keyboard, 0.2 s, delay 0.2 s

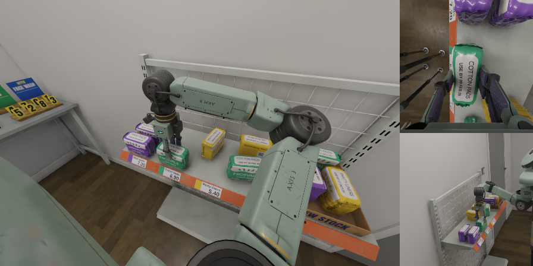R -105 378 347, 0 100 0, 32 0 95, 48. Base. Camera 456, 0 65 76, 100 0 0

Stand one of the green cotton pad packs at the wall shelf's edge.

> f1 z15
